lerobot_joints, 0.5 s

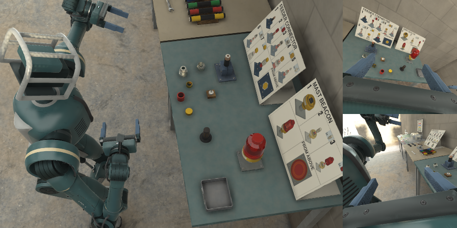R joints 28 21 7 141 -74 88 -16, 284 -84 341, 1 98 -18, 100 0 8, 110. L joints 31 73 46 141 -84 96 53, 307 316 461, 92 -22 -34, -13 -95 28, 110. Torso joints 416. Base. Camera 423 -835 1564, 3 54 -84, 100 -7 -1
{"right_j1.pos": 27.6, "right_j2.pos": 20.9, "right_j3.pos": 7.3, "right_j4.pos": 141.0, "right_j5.pos": -74.1, "right_j6.pos": 88.4, "right_j7.pos": -16.2, "right_grip.pos": 100, "left_j1.pos": 31.0, "left_j2.pos": 72.5, "left_j3.pos": 46.2, "left_j4.pos": 141.0, "left_j5.pos": -84.0, "left_j6.pos": 96.1, "left_j7.pos": 53.1, "left_grip.pos": 100, "t1.pos": 415.6, "forward.pos": 0.0, "left.pos": 0.0, "turn_left.pos": 0.0}

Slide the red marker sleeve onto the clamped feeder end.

{"right_j1.pos": 27.7, "right_j2.pos": 20.9, "right_j3.pos": 7.2, "right_j4.pos": 141.0, "right_j5.pos": -74.2, "right_j6.pos": 88.4, "right_j7.pos": -16.1, "right_grip.pos": 100, "left_j1.pos": 31.0, "left_j2.pos": 72.4, "left_j3.pos": 46.4, "left_j4.pos": 141.0, "left_j5.pos": -83.9, "left_j6.pos": 96.2, "left_j7.pos": 53.0, "left_grip.pos": 100, "t1.pos": 415.6, "forward.pos": 85.6, "left.pos": 76.4, "turn_left.pos": 1.5}
